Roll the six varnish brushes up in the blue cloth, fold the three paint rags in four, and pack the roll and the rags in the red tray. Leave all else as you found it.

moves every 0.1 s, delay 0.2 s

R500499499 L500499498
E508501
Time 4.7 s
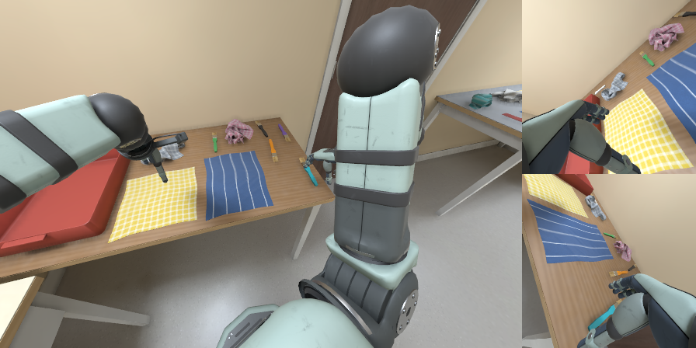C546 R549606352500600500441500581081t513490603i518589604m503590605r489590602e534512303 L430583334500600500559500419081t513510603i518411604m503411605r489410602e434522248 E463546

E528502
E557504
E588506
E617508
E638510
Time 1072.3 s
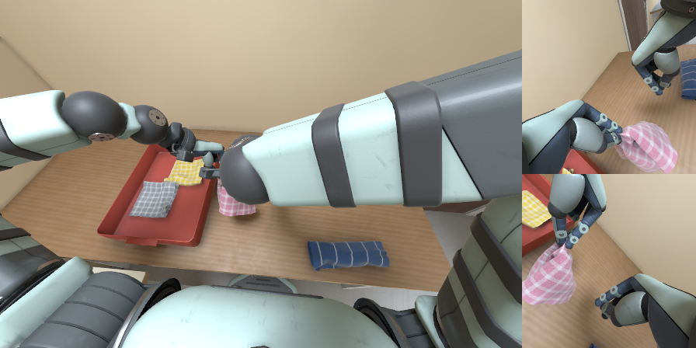C555 R500595302498597478531522593000t514542600i523541605m504534602r492534551e544505262 L473595316520592467442484420000t511467605i521461605m504457605r492464547e393534272 E505555

hold
hold
hold
hold
hold
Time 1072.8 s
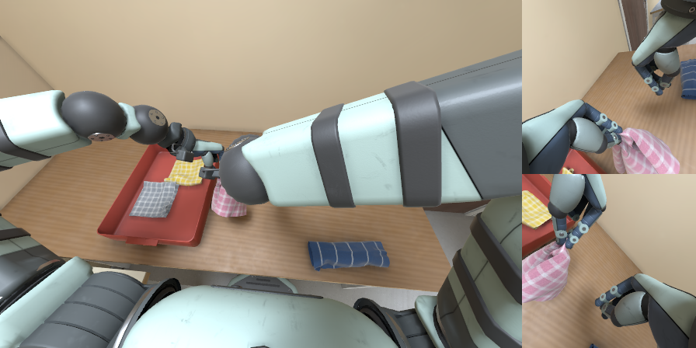C555 R500595302498597478531522593000t514542600i523541605m504534602r492534551e544505262 L473595316520592467442484420000t511467605i521461605m504457605r492464547e393534272 E505555

hold
hold
hold
hold
hold
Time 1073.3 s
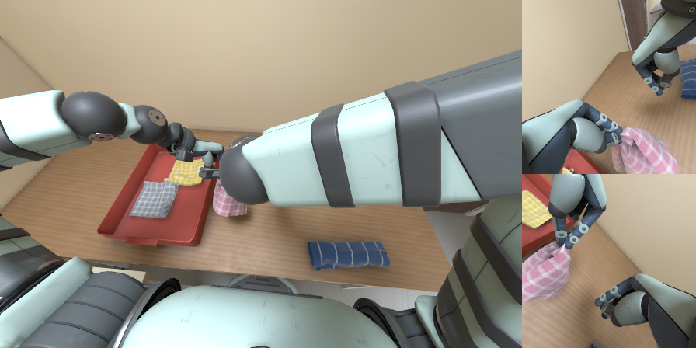C555 R500595302498597478531522593000t514542600i523541605m504534602r492534551e544505262 L473595316520592467442484420000t511467605i521461605m504457605r492464547e393534272 E505555

hold
hold
hold
hold
hold
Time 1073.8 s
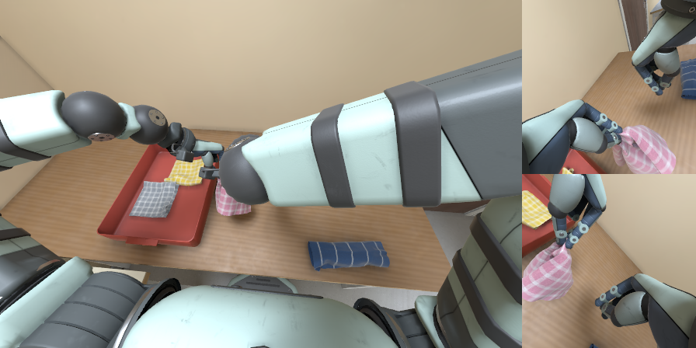C555 R500595302498597478531522593000t514542600i523541605m504534602r492534551e544505262 L473595316520592467442484420000t511467605i521461605m504457605r492464547e393534272 E505555

hold
hold
hold
hold
hold
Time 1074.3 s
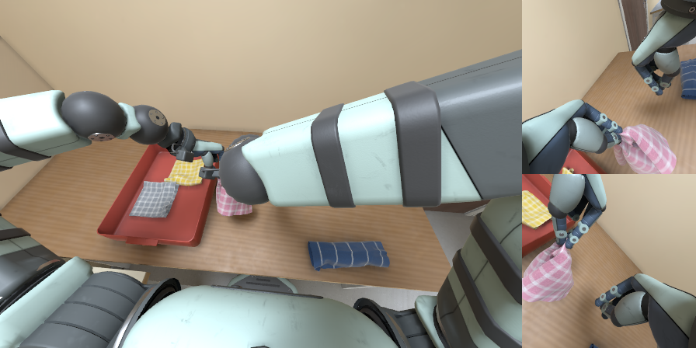C555 R500595302498597478531522593000t514542600i523541605m504534602r492534551e544505262 L473595316520592467442484420000t511467605i521461605m504457605r492464547e393534272 E505555

hold
hold
hold
hold
hold
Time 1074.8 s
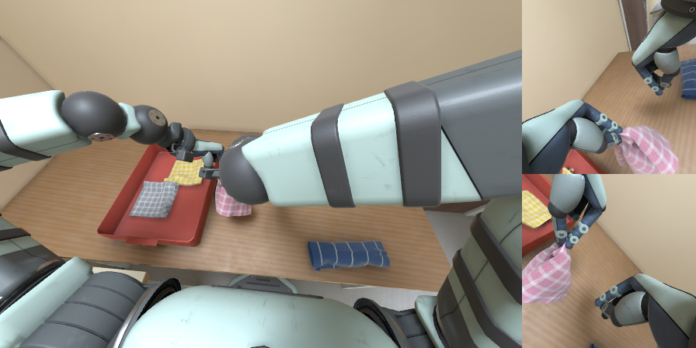C555 R500595302498597478531522593000t514542600i523541605m504534602r492534551e544505262 L473595316520592467442484420000t511467605i521461605m504457605r492464547e393534272 E505555

hold
hold
hold
hold
hold
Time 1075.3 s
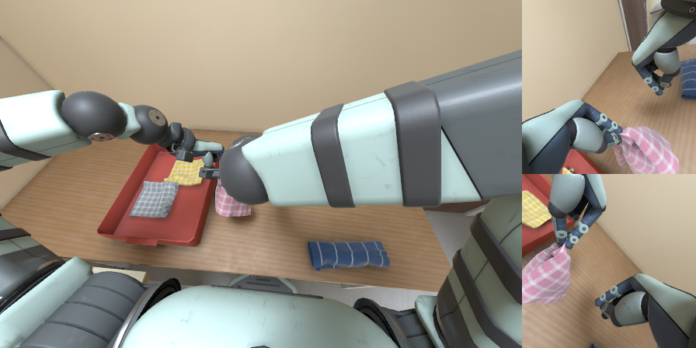C555 R500595302498597478531522593000t514542600i523541605m504535602r492534551e544505262 L473595316520592467442484420000t511467605i521461605m504457605r492464547e393534272 E505555

hold
R502500499 L501499499
R509502502502496502500t495491502i501502501m500508504 L503496500501496501500
R516505504505492503500t495479504i502513503m499519506r500500502 L505492501502491502500
R520507505506490504500t494467503i502526502m499528505r500500504 L506490501503489503500
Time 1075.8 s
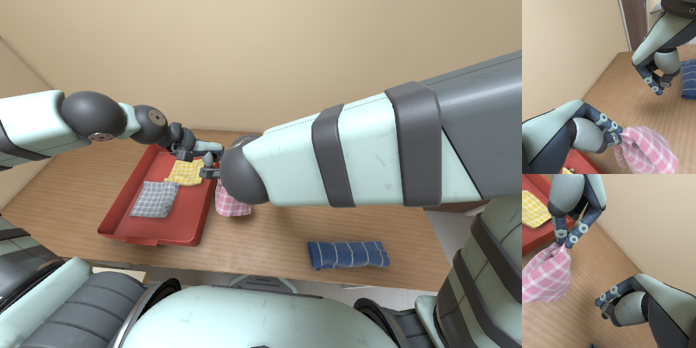C555 R501595303498598478530522593000t514542600i523542605m504535602r492534551e544505262 L473595316520592468443484420000t511467605i521461605m504457605r492464547e393534272 E505555

R521507506506490505500t495468502i501526500m499529503 L507490501503489503500
R521508506506489505500t499481499i498518498m501520499 L506489502503489503500
R521508506506489504500t501492500i497509497 L505489502503488503500
R521508507507488505500t502497500i497504498 L505489502503487503500
R521509507507488505500i498501499 L507489502503486503500
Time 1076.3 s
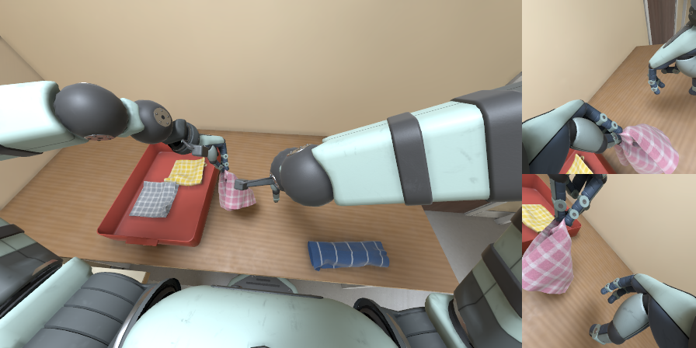C555 R511600307494599488509513599047t509509603i524569607m504568606r492534555e558505264 L476590318521595477461486409000t511467605i521461605m504458605r492464547e397527272 E505555

R521509506507487505500i498500500 L507490503503486504500
R519509506508487506500t501500501i499500500 L507490503504486504500
R517509506508487506500i499500500m501500500 L507490503504486504500e522485503
R515509506508486506500t501501501 L506491503503485504500e522489508
R513510506508486507500t501501500 L506491503502486503500e523489506
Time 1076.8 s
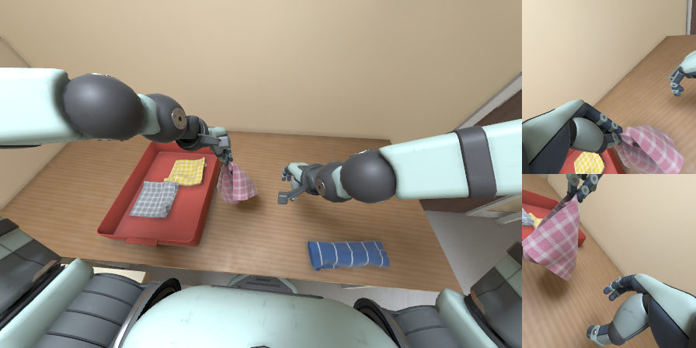C555 R521605311485599499485499599052t511507604i521571606m504570606r492534555e578512267 L479584321519597489488491401000t511467605i521461605m504458605r492464547e407517270 E505555

R512510506509487508500t502501500 L506491503502487502500
R512510505509488508500 L506492503501488502500
R511510504508488509500 L506492503501489502500
R510510505508487509500 L505492504501489502500
R510510506509487509500 L504492504501488502500
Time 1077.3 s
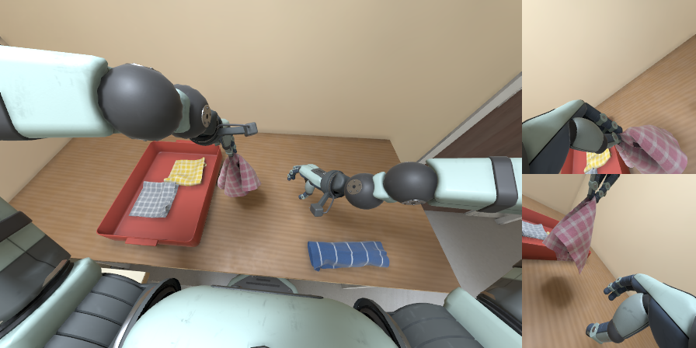C555 R527611315470595508463480591050t513508605i520571606m505570606r492534555e606534266 L482580323516599496513494401000t511467605i521461605m504458605r492464547e419511272 E505555

R509510506509488509500 L504493504501488502500
R508510505509488509500 L504493504500489501500
R507509504509488508500 L503494504500490501500
R506509504508488508500 L503494503501489502500
R505509504508488508500 L503494503501489502500e524494497
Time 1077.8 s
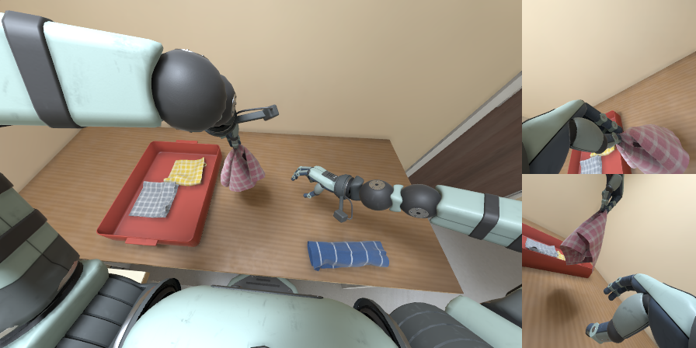C555 R532616318451586514449459576050t513508605i520571606m505570606r492534555e621557256 L484576326513599500535496406000t511467605i521461605m504458605r492464547e431506271 E505555

R505509503508489508500 L503495504501490501500e522496498
R504509503507490508500 L503496504501491501500
R503508503507490507500 L502496503500491501500
R502507502506490507500 L502497503500491501500
R501507502506491506500 L502497503500491501500e521499497
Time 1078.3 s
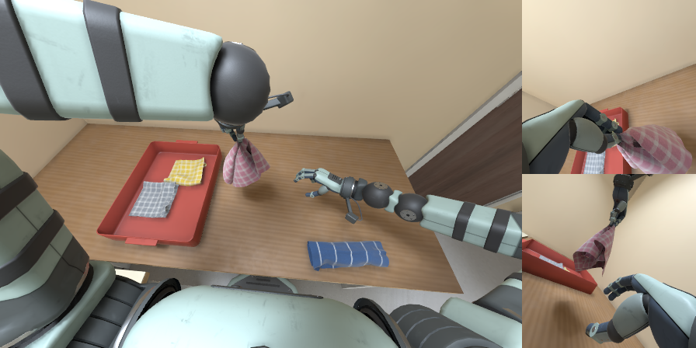C555 R535621321436576514442441557050t513508605i520571606m505570606r492534555e622565257 L487574329510599504552498415000t511467605i521461605m504458604r492464547e443504270 E505555

R500507501506492506500 L502497502501492502500
R500506500505493506500 L502497501501493501500e518499496
R500503500503495503500
L499499499500499500500
R498500499500500500500
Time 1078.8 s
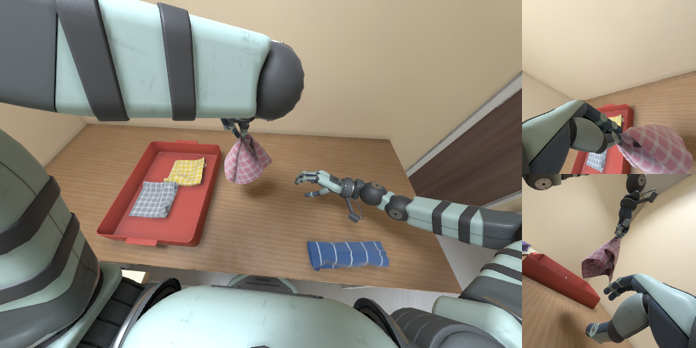C555 R535625322426567510442429541050t513508605i520571606m505570606r492534555e619571263 L488572331507600506564500424000t511467605i521461605m504458604r492464547e453503269 E505555

hold
hold
R499499499
hold
R498499499 L497500500
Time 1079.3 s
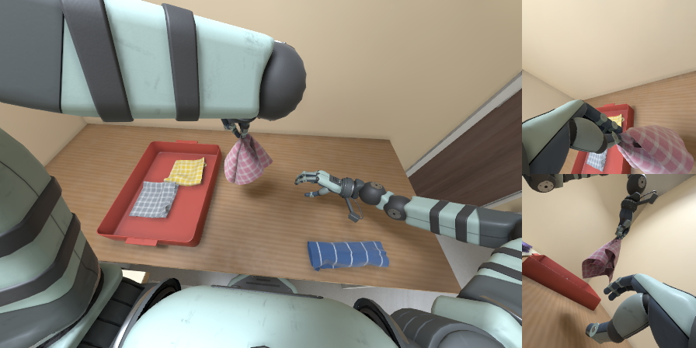C555 R536625322426566510442429540050t513508605i520571606m505570606r492534555e619572264 L488572331507600506565500424000t511467605i521461605m504458604r492464547e454503268 E505555

R497498500 L496500500
hold
hold
hold
hold
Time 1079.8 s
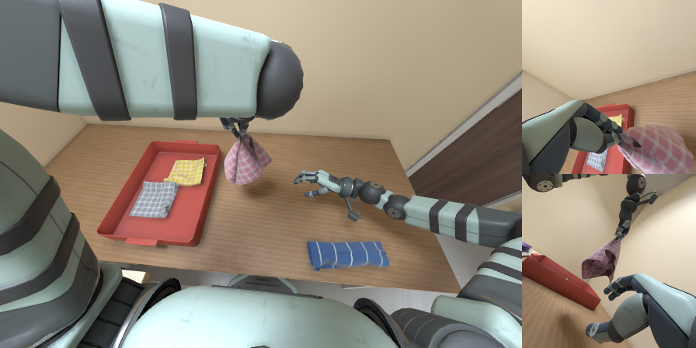C555 R535625322426566510442429540050t513508605i520571606m505570606r492534555e619571264 L488573331507600506565500424000t511467605i521461605m504458604r492464547e454503269 E505555

hold
hold
hold
hold
hold
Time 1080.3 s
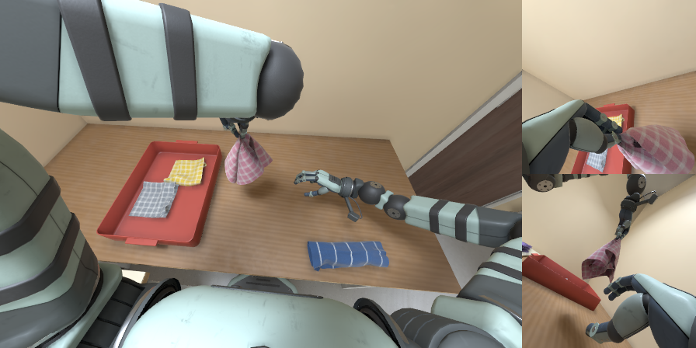C555 R535625322426566510442429540050t513508605i520571606m505570606r492534555e619571264 L488573331507600506564500424000t511467605i521461605m504458604r492464547e454503269 E505555

hold
hold
hold
hold
hold
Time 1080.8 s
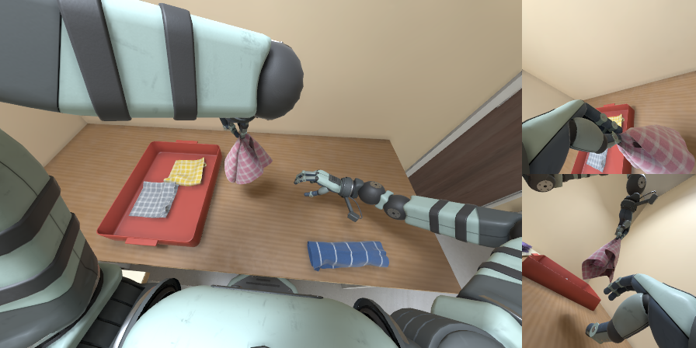C555 R535625322426566510442429540050t513508605i520571606m505570606r492534555e619571264 L488573331507600506564500424000t511467605i521461605m504458604r492464547e454503269 E505555

hold
hold
hold
hold
hold
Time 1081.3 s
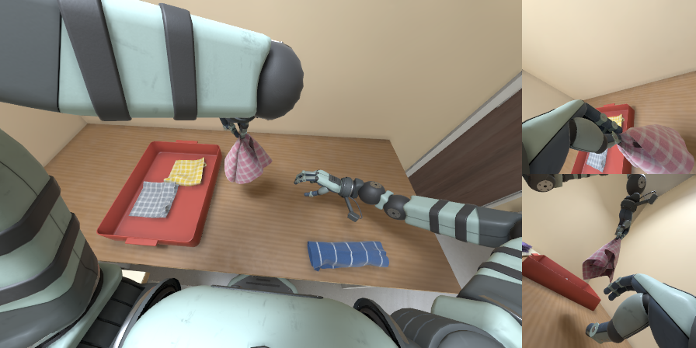C555 R535625322426566510442429540050t513508605i520571606m505570606r492534555e619571264 L488573331507600506564500424000t511467605i521461605m504458604r492464547e454503269 E505555

hold
hold
hold
hold
hold
hold
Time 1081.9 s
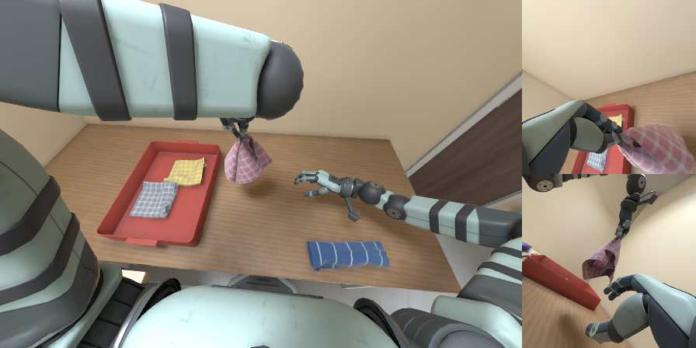C555 R535625322426566510442429540050t513508605i520571606m505570606r492534555e619571264 L488573331507600506564500424000t511467605i521461605m504458604r492464547e454503269 E505555

R499497499497502504500t500501500i500499500m500498500 L499497499
R499495499495503508500t500502500m500499500 L499494499
R500493499494504509500t500509500i499496500m500496499r500500499 L499493499
R500492500494505509500t500502500i500498500m500499500r500500501 L499493499
R499493500494505510500t500507499i499496499m500496499r500499500 L498493498
R498492500493505511500t500498500i500500499m500501500r500500501 L498493498
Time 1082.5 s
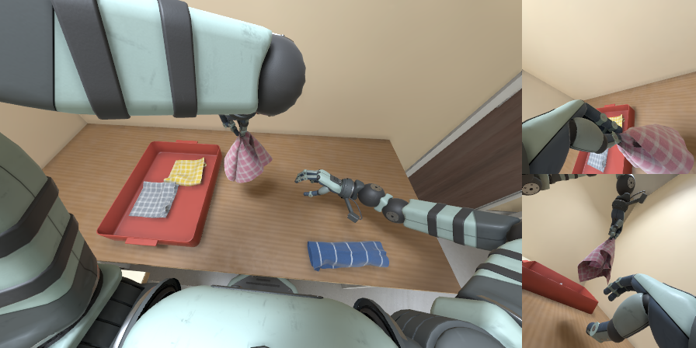C555 R535623322420560509450427547046t513510605i520569606m505569605r492534555e619574263 L488571331507600506564500424000t511467605i521461605m504458604r492464547e454503268 E505555

R498492500493505512500i500501500m500501500 L499492499
R498492500493505512500 L499491499
R497492500492505512500t500498500 L499491499
R497491501492506512500 L499492499
R496490501492506513500 L499492499
